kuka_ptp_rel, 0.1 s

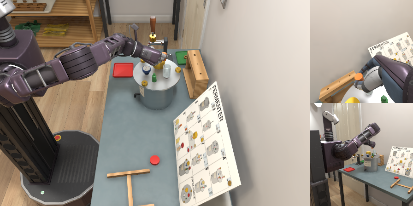R joints 119 9 -119 98 -133 63 -7, 609 87 1039, 56 60 -57, 73 -68 0, 10, tips 13 24 104, 13 54 105, 6 38 54, -9 35 48, -18 34 44. Torso joints 584. Base. Camera 557 -760 1722, 1 65 -76, 100 -1 1

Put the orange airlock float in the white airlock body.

PTP_REL {A1 -1.03, A2 1.30, A3 0.74, A4 -0.44, A5 -0.73, A6 -0.82, A7 -1.70}
GRIP(0.0)
